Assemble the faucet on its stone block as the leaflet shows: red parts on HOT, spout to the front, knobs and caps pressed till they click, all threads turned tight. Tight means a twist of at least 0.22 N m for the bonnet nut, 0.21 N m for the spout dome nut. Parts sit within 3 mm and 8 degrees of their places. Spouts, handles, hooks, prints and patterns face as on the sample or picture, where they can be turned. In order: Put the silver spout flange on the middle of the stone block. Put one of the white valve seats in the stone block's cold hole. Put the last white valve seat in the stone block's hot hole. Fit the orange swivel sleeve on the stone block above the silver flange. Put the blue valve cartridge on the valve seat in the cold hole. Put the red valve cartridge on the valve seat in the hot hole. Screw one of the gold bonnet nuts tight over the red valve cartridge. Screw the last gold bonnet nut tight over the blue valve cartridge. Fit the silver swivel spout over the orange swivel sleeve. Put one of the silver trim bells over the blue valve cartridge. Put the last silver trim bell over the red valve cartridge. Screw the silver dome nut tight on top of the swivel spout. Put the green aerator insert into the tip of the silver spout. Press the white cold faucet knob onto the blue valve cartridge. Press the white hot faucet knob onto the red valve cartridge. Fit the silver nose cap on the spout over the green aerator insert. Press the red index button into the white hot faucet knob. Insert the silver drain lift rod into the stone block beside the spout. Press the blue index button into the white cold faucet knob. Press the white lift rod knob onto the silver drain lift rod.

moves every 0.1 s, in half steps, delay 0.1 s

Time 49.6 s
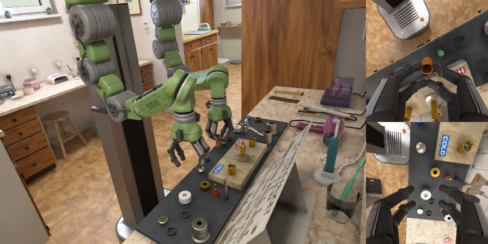C525 R491615412500600499590500456050t518467646i518533646m482533646r482467646e435579457 L524626467500600500591500542018t519517646i518483646m482494642r482506642e486577535

L542442437t500493498i500510497m500499501r500501501
L544444436t500494498i500508497m500497501r500503501
L544444436i500508498
L542444437
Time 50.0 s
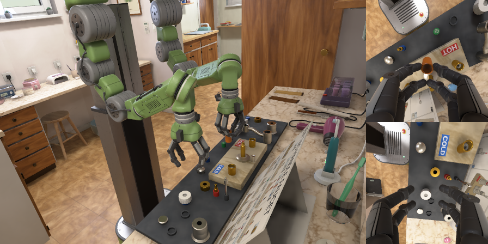C525 R491615412500600499590500456050t518467646i518533646m482533646r482467646e435579457 L532616455500600500591500542019t519518646i518482646m482492643r482507643e494570521

L540446438
L537454444i500510497m500501500r500499500
L525480463t500492497i500513495m500503499r500497499
L511504482t500490496i500515494m500505498r500495498
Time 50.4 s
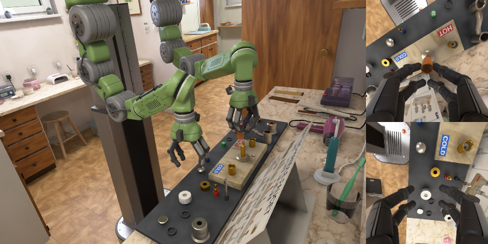C525 R491615412500600499590499456050t518467646i518533646m482533646r482467646e435579457 L542605441500600500591500542020t519517646i518482647m482491643r482508643e503560507

L502512496t500489496i500516494m500506498r500494497
Lr500495498
hold
hold
